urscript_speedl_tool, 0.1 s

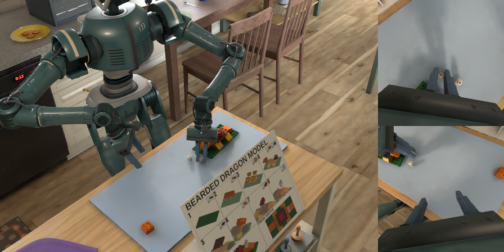R -215 966 1064, 45 89 -2, -5 0 -100, 71. L 0 1058 1145, -8 90 -42, -98 -1 18, 14. Base. Camera 1088, -3 62 79, 100 4 0

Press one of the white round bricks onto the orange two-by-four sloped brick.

speedl(in_tool([0.000, 0.000, 0.000, 0.00, 0.00, 0.00]), a=5) # right
rq_move(91) # right
speedl(in_tool([0.005, 0.001, -0.007, 0.00, 0.00, 0.00]), a=5) # left
rq_move(254) # left
set_base([0.000, 0.000, 0.00])
